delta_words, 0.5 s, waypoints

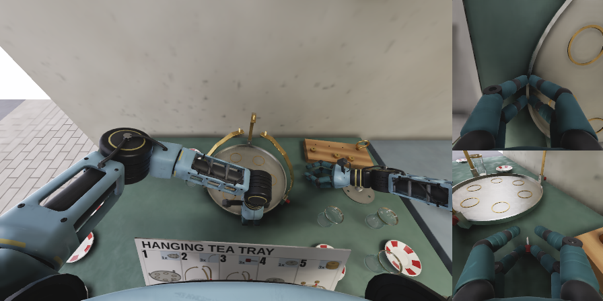R 336 593 341, -77 50 40, 46 0 89, 21, tips 19 -19 131, 19 18 131, -19 12 132, -19 -11 132. L 79 609 183, 0 100 0, 1 0 100, 0, tips 19 7 131, 19 -6 131, -19 -5 130, -19 8 131. Base. Head 0 52. Camera 634, 0 79 61, 100 0 0

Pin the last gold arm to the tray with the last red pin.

R right 0i500500500m500487494r500514494 L right 49 up 3 away 4 ccw 8 open 1t500478487i499539464m499531478r499464472 B500500500
